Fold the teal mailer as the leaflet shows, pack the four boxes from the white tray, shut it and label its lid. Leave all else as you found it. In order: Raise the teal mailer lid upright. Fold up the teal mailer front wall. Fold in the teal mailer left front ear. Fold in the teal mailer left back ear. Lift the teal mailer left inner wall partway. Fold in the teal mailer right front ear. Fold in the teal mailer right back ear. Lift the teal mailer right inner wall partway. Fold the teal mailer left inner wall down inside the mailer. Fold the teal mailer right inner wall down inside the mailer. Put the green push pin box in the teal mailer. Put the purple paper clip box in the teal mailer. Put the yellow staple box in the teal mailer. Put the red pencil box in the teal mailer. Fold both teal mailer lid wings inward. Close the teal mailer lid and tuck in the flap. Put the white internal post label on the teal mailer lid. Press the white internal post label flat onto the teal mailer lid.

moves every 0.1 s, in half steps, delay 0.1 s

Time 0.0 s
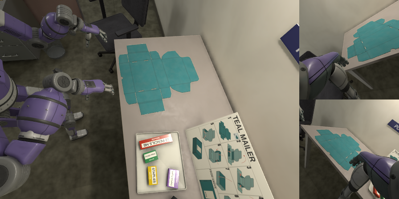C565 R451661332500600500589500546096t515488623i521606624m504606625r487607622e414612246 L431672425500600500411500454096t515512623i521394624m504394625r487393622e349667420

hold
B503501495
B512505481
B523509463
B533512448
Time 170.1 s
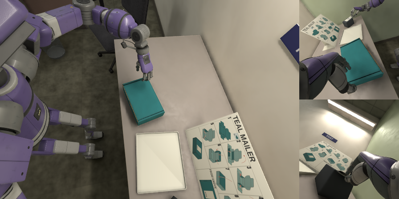C565 R528682187582549529547413517000t515539624i521552626m504551625r487549622e419653198 L501667367484598512447482583049t515485624i521421625m504421626r488421622e433616416

R486488496t501517494
R479472493t501516494
R479454493
R481438493t502513495i500487495m501495498
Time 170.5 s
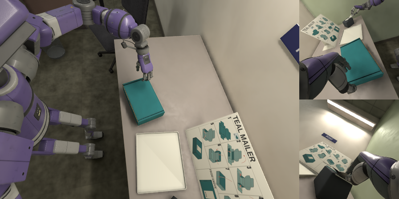C565 R525676186582550529547413517000t514542623i520552626m504552625r488546621e414651196 L501667367484598511447482583049t515485624i521421625m504421626r488421622e433616416

R483426492
R480418503
R477420523498502499500t501507498i499492497m500497499
R479436552
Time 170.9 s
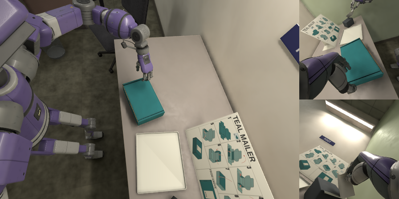C565 R521660187582550528547414517000t515542623i522551625m504551625r488545621e403645190 L501667367484598511447482583049t515485624i521421625m504421626r488421622e433616416

R484466583498504499500
R489492603496506499500t502508497m500497498
R489500611496506499500
R490500613496504499500t502510496i498492496
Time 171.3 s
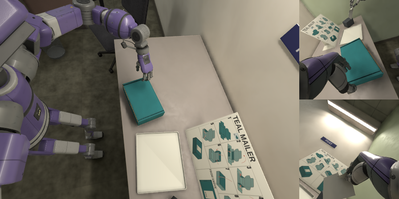C565 R518656204583551524548414518000t515542623i522551625m504551625r488545621e396646192 L501667367484598512447481583049t515485624i521421625m504421626r488421622e433616416

R491500610496504499500t502511496i498490496m501497498
R491500610496506499500t503513495m501496498
R491500610495506497500
R490500613495504497500i499489495
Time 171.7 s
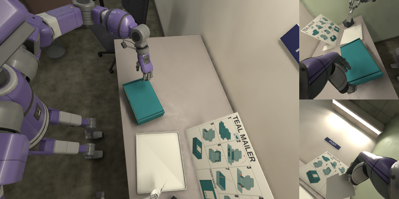C565 R516656230584551518548414518000t514542623i521551626m504551625r488545621e392654201 L501667367484598512447481583049t515485624i521421625m504421626r488421622e433616416

R491502610496504499500
R491500608496504501500e512536544
R491500608496506499500e514536550
R489500611496506499500e517538560
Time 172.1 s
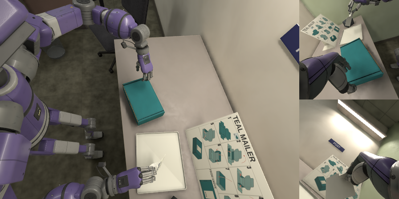C565 R514656252585551513549415519000t514542623i520551625m504551625r488545621e394663211 L501667367484598512447481583049t515485624i521421625m504421626r488421622e433616416

R489500611496504499500
R491502608496504501500
R493502608496504499500
R491502610496504499500t503510496i500490496m500497498e508532602
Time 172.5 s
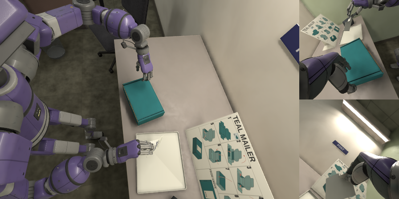C565 R513657276586551508549415520000t514542623i520551625m504551625r488545621e397671229 L501667367484598512447481583049t515485624i521421625m504421626r488421622e433616416

R491502608496504499500t503507498i500492497m500498499e515522585
R489502611496506501500i500492497e529516567
R491502608496506501500t503508498i500491497m500497499e543510550
R491502610496504499500t503510496i500490496e554506545
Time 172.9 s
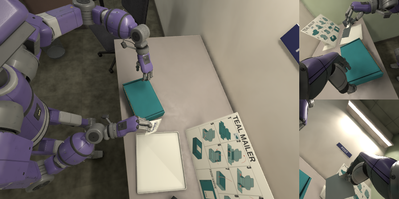C565 R510657299586551502550416520000t515542623i521551626m504551625r488545621e403675245 L501667367484598512447481583049t515485624i521421625m504421626r488421622e433616416

R491502608496504499500t503512495i499489495m500496498e562502543
R491500610496504499500e566500550
R491500610496504499500t503513495e552496568
R491502610496504501500e553490572
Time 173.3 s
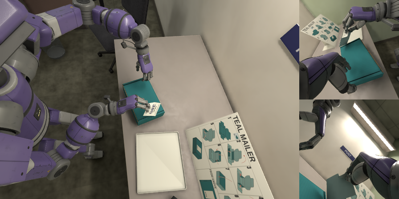C565 R509657322586550497550416522000t515542623i521550625m504551625r488545621e415675257 L501667367484598512447481583049t515485624i521421625m504421626r488421622e433616416

R489502609496506501500e565482569
R493500585496504499500e558482552
R497500540e530490525
hold
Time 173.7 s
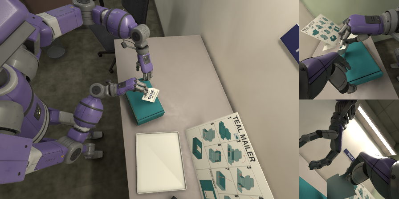C565 R507657338587550493550416522000t515542623i521551625m504551625r488545621e424672267 L501667367484598512447481583049t515485624i521421625m504421626r488421622e433616416

R499500498
hold
Ri500503501m500504500r500504500
Rm501504500
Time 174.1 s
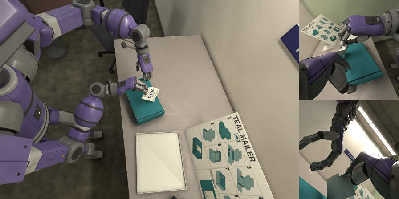C565 R507657338586550494550416522000t515543623i521552626m504552625r488546621e425672267 L501667367484598512447482583049t515485624i521421625m504421626r488421622e433616416

Ri499503501m501504500
Ri499503501m501504500r501504500
Rt503506498i499501500m500504500
Rt502504498i499498499m499504500r501504500
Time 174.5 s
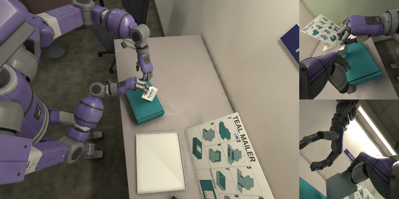C565 R507657338586550494550416522000t516549621i521559628m505558625r489551621e425672267 L501667367484598512447482583049t515485624i521421625m504421626r488421622e433616416

Rt502503499m499504500r500503500
hold
hold
hold
